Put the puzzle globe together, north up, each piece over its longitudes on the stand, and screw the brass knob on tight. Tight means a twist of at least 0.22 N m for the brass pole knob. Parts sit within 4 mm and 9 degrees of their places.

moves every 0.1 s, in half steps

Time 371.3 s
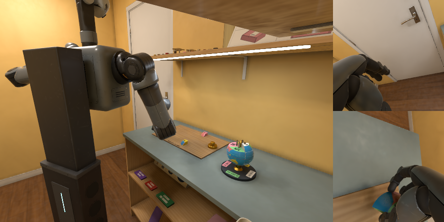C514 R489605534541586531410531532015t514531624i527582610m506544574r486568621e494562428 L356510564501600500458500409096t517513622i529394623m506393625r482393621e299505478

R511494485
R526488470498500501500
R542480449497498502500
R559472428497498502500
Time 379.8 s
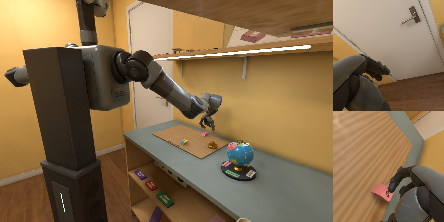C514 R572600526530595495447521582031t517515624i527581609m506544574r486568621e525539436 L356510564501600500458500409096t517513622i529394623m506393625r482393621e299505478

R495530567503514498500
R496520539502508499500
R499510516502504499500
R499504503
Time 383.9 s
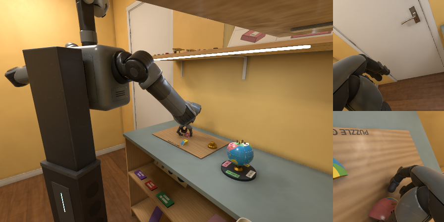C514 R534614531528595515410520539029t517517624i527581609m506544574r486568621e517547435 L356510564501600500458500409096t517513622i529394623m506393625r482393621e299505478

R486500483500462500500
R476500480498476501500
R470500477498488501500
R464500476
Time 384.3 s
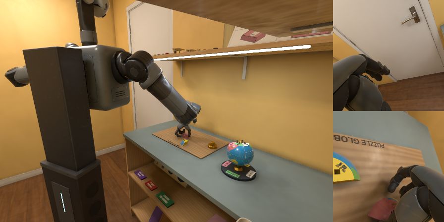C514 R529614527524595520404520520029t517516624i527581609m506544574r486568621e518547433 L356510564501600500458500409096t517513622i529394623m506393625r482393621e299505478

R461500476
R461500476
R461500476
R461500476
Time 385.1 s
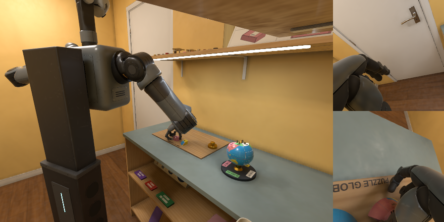C514 R512614516524595520404520520029t517516624i527581609m506544574r486568621e515552419 L356510564501600500458500409096t517513622i529394623m506393625r482393621e299505478

R464500476
R465500478
R470500482
R475500485
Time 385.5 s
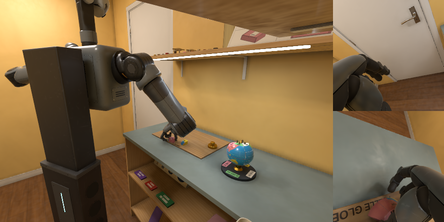C514 R504614512524595520404520520029t517516624i527581609m506544574r486568621e514553413 L356510564501600500458500409096t517513622i529394623m506393625r482393621e299505478

R483500490
R490500492
R495500496
hold
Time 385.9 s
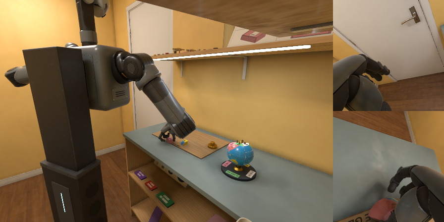C514 R501614510524595519404520520029t517516624i527581609m506544574r486568621e513553412 L356510564501600500458500409096t517513622i529394623m506393625r482393621e299505478

hold
hold
R500500500507500495500
R500500500515498487500
R501502497519496482500
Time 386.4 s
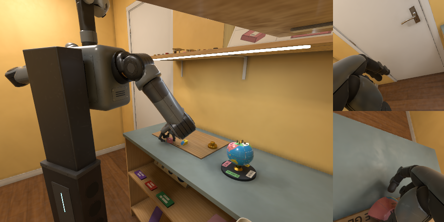C514 R502614510528593525405524520029t517517624i527581609m506544574r486568621e512553409 L356510564501600500458500409096t517513622i529394623m506393625r482393621e299505478

R501502497522494480500
R499502498519496485500
R500504500
R500506500
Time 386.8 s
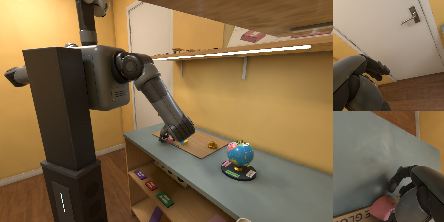C514 R502615510537586536407531521029t517517624i527581609m506544574r486568621e511554404 L356510564501600500458500409096t517513622i529394623m506393625r482393621e299505478

R500506500
R500506500
R500504500e493506500
R500500500e500500500
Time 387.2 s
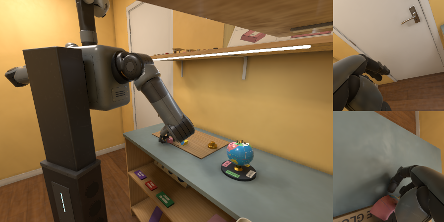C514 R502616510537586536407531521029t517517624i527581609m506544574r486568621e510554404 L356510564501600500458500409096t517513622i529394623m506393625r482393621e299505478

hold
hold
hold
hold
hold
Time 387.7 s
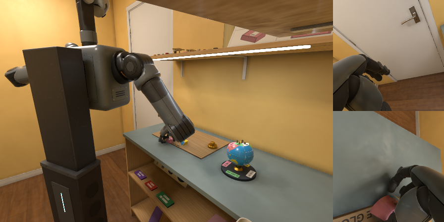C514 R502616510537586536407531521029t517517624i527581609m506544574r486568621e511554404 L356510564501600500458500409096t517513622i529394623m506393625r482393621e299505478

R502498499502498499500t500499500
R504496499
R508498497
R509498499499500498500
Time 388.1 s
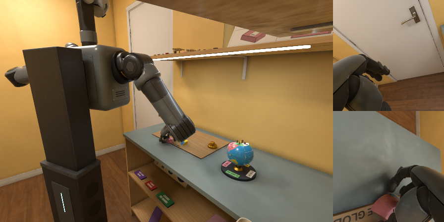C514 R503615510537585537407531521030t517516624i527581609m506544574r486568621e511553403 L356510564501600500458500409096t517513622i529394623m506393625r482393621e299505478

R506496498
hold
R500498500
R500498500
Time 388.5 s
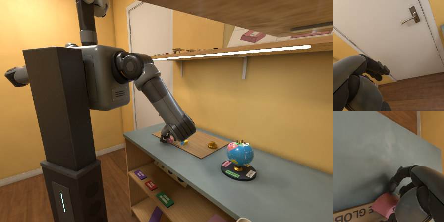C514 R504615510537585537407532520030t517516624i527581609m506544574r486568621e512553403 L356510564501600500458500409096t517513622i529394623m506393625r482393621e299505478

hold
hold
Rt499507500
Rt497505500
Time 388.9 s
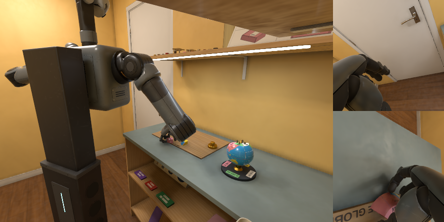C514 R504615510537585537407532520027t516519624i527581609m506544574r486568621e512553403 L356510564501600500458500409096t517513622i529394623m506393625r482393621e299505478

Rt497505500
Rt499505500
Rt500505500
Rt500505500
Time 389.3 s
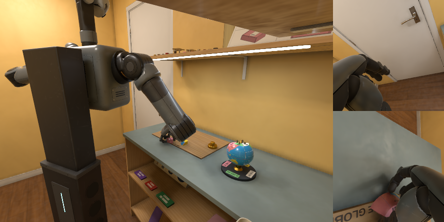C514 R504615510537585537407532520021t515525624i527581609m506544574r486568621e512553403 L356510564501600500458500409096t517513622i529394623m506393625r482393621e299505478

Rt500505500
Rt501505500
Rt501506499
Rt502507499
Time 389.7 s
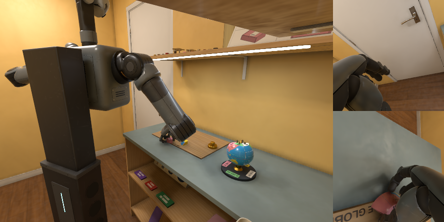C514 R504615510537585537407532520017t515529624i527582610m506544574r486568621e512553403 L356510564501600500458500409096t517513622i529394623m506393625r482393621e299505478

Rt502507499
Rt502507499
hold
R500498500t501507499
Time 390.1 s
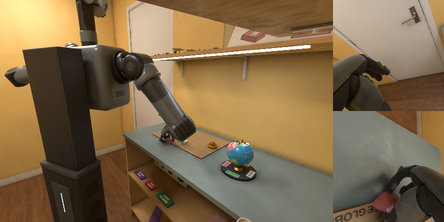C514 R504615510537585537407532520015t516532624i527584610m506544574r486568621e512553403 L356510564501600500458500409096t517513622i529394623m506393625r482393621e299505478

R500494500
R503486501
R505478504
R511470505
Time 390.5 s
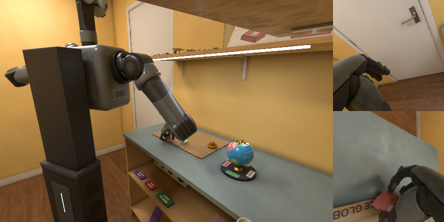C514 R504611510537585537407532520014t516533624i527584610m506544574r486568621e513552403 L356510564501600500458500409096t517513622i529394623m506393625r482393621e299505478

R521462502500504500500
R535456488498514501500
R547454470497524502500
R560450446497534502500e500484447
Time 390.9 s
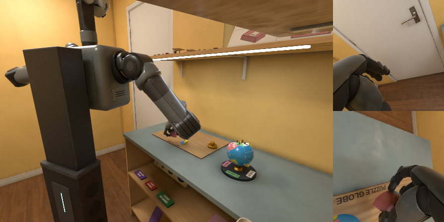C514 R513601506541586530411531532014t516533624i527584610m506544574r486568621e515549400 L356510564501600500458500409096t517513622i529394623m506393625r482393621e299505478

R571446427495544503500
R576448416495550503500
R578448412495552503500
R578448412495552503500e478478433
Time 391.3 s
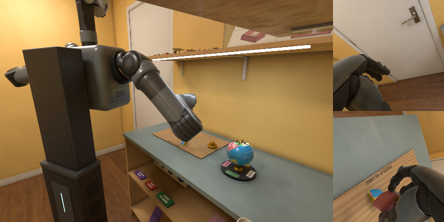C514 R530589487546588511428530562014t516533624i527584610m506544574r486568621e514544384 L356510564501600500458500409096t517513622i529394623m506393625r482393621e299505478

R580446411496552505500e472482442
R581446410496552505500e473482450
R583448409496552505500e476484458
R583458409497554507500e475490467
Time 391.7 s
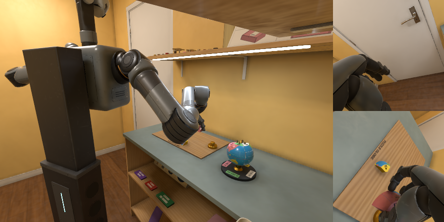C514 R548578466542590491456529585014t516533624i527584610m506544574r486568621e508540372 L356510564501600500458500409096t517513622i529394623m506393625r482393621e299505478

R585464408497554507500e476494475
R588476405497554507500
R590488404497556507500
R584496411499552506500
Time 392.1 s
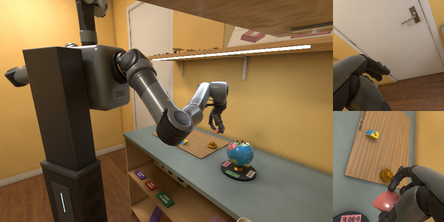C514 R567573445530592475493528596014t516533624i527584610m506544574r486568621e503539367 L356510564501600500458500409096t517513622i529394623m506393625r482393621e299505478

R575502419501546504500
R556506437499536503500
R537508458499524503500
R518508480500512500500
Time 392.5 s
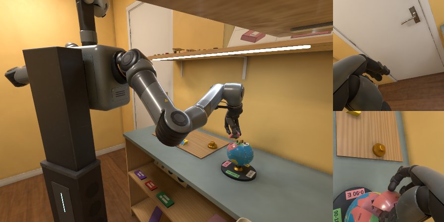C514 R578574432520593470515527595014t516533624i527584610m506544574r486568621e502539367 L356510564501600500458500409096t517513622i529394623m506393625r482393621e299505478

R507506495
hold
hold
hold
R499500498
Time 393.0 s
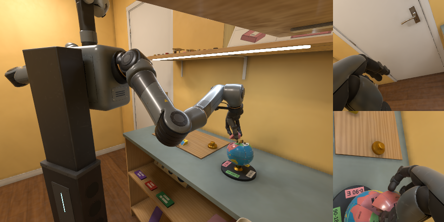C514 R578575432521593470516527595014t516533624i527584610m506544574r486568621e501539367 L356510564501600500458500409096t517513622i529394623m506393625r482393621e299505478

R498502494497500499500
R498502494
R498502494499502498500
hold
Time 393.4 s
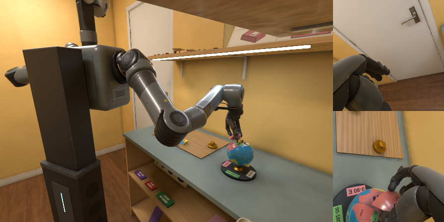C514 R578575431521593469516528594014t516533624i527584610m506544574r486568621e501539366 L356510564501600500458500409096t517513622i529394623m506393625r482393621e299505478

hold
hold
R500502500499502498500
R498504501499504498500
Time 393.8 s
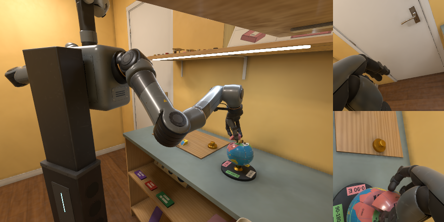C514 R578576431521592468518529594014t516533624i527584610m506544574r486568621e500539366 L356510564501600500458500409096t517513622i529394623m506393625r482393621e299505478

R498506501
R501508502
R500510500
R500510500
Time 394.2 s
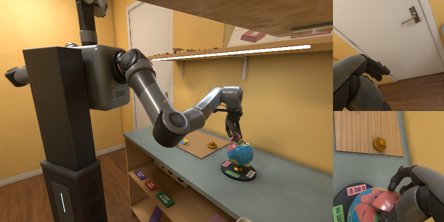C514 R578578431521592468519529594014t516533624i527584610m506544574r486568621e500540366 L356510564501600500458500409096t517513622i529394623m506393625r482393621e299505478

R500506500498502501500
R500504500
R500502500500500500500
hold
hold
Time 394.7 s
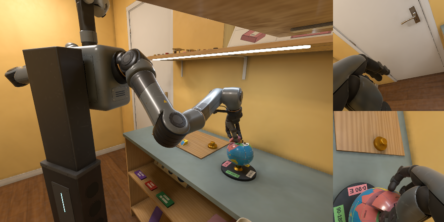C514 R578579431521592467519529594014t516533624i527584610m506544574r486568621e500540366 L356510564501600500458500409096t517513622i529394623m506393625r482393621e299505478

Rt503495501i500499500
Rt502494501i500499500
Rt502494501i500501500
Rt501495500i500501500
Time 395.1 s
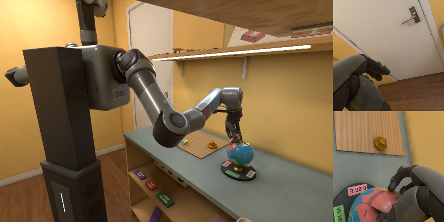C514 R578579431521592467519529594019t518528625i527584610m506544574r486568621e500540366 L356510564501600500458500409096t517513622i529394623m506393625r482393621e299505478

Rt500496500
Rt499496500
Rt499495500
Rt499495500
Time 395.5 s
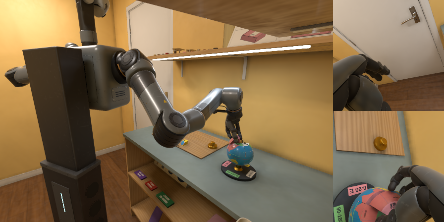C514 R578579431521592467519529594024t518523625i527584610m506544574r486568621e500540366 L356510564501600500458500409096t517513622i529394623m506393625r482393621e299505478

Rt499496500
Rt499496500
Rt499497499
hold
Rt500497499
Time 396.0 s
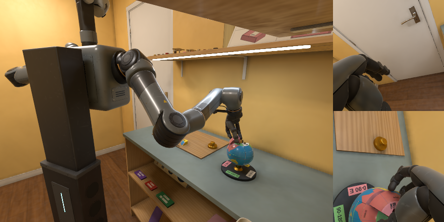C514 R578579431521592467519529594030t517518624i527584610m506544574r486568621e500540366 L356510564501600500458500409096t517513622i529394623m506393625r482393621e299505478

R500506500
R500510500
R501510504
R501508509
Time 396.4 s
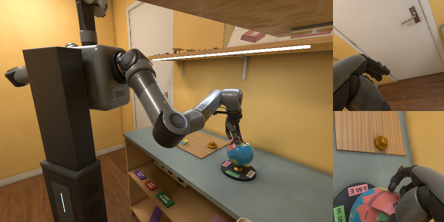C514 R578580431521592467519529594032t517516624i527584610m506544574r486568621e500540367 L356510564501600500458500409096t517513622i529394623m506393625r482393621e299505478

R502504511
R502502511t500501500
hold
hold
hold
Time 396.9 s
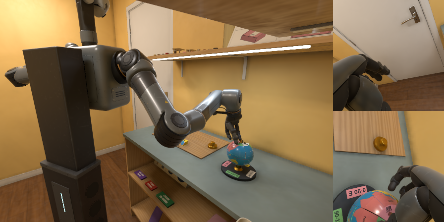C514 R578581433521592467519529594031t517516624i527584610m506544574r486568621e501541368 L356510564501600500458500409096t517513622i529394623m506393625r482393621e299505478

R500488500
R498476501
R490466514500496500500
R477462530500490500500
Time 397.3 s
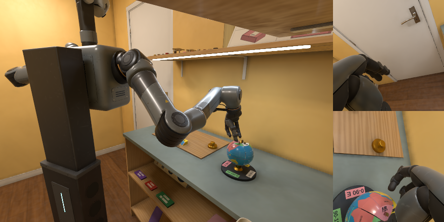C514 R577576434521592467518529594031t517516624i527584610m506544574r486568621e502540368 L356510564501600500458500409096t517513622i529394623m506393625r482393621e299505478

R459466557503484501500
R442478581503478501500
R432494598503472501500
R427510606504468502500
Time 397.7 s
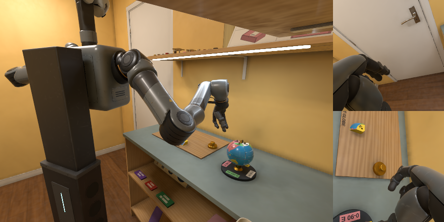C514 R566571451526593473502528596031t517516624i527584610m506544574r486568621e506540371 L356510564501600500458500409096t517513622i529394623m506393625r482393621e299505478

R426530604507470503500
R427546602507470503500
R432562598504472502500e510528546
R433574597504472502500e506532554
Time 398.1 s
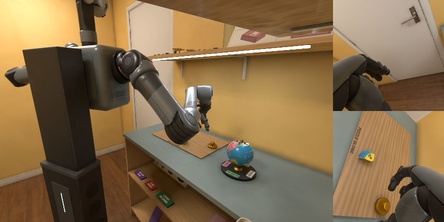C514 R550581474530594482480525595031t517516624i527584610m506544574r486568621e510544380 L356510564501600500458500409096t517513622i529394623m506393625r482393621e299505478

R434578594505472504500e503532557
R435578593505474504500
R441570584506476501500
R449562574506478501500
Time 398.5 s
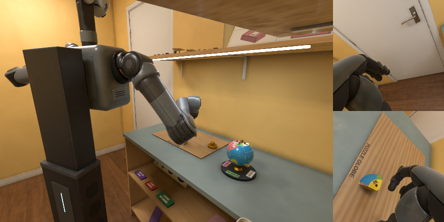C514 R536597494531595490461522589031t517516624i527584610m506544574r486568621e510551393 L356510564501600500458500409096t517513622i529394623m506393625r482393621e299505478

R465544551504484502500
R477526530501490502500
R490512514
R498504504
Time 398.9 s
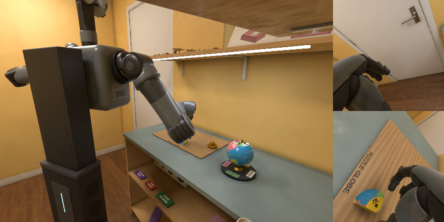C514 R530604503531595494453521586031t517516624i527584610m506544574r486568621e510553400 L356510564501600500458500409096t517513622i529394623m506393625r482393621e299505478

hold
hold
Rt500504500r499508500
hold
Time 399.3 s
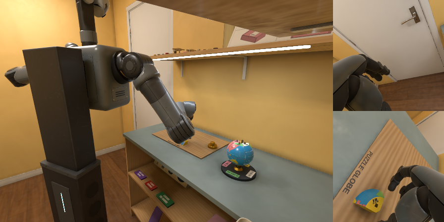C514 R530604503531595494453521586030t517517624i527584610m506544574r485569621e510553400 L356510564501600500458500409096t517513622i529394623m506393625r482393621e299505478

hold
hold
hold
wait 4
R491510497
